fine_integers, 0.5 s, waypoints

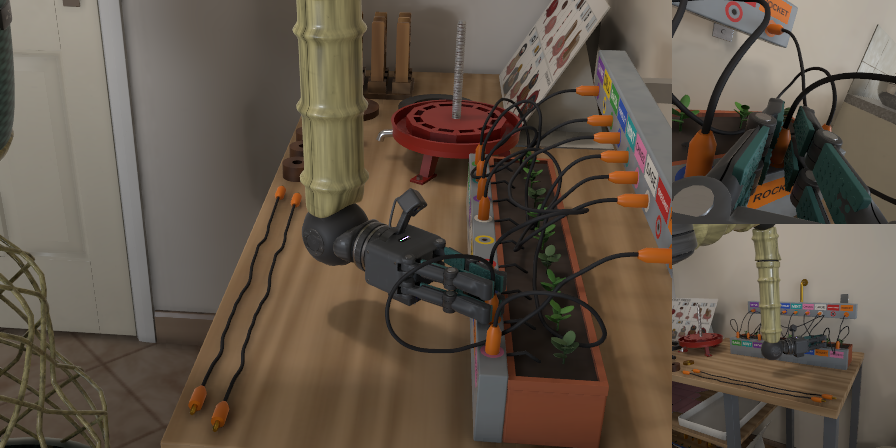R 765 -438 114, 62 -78 2, -78 -62 1, 13. Base. Camera 494 -1295 642, 11 89 -45, 99 -12 0
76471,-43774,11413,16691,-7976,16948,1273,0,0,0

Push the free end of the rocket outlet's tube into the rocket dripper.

76471,-43774,11413,16800,-8112,16767,2385,29,0,10
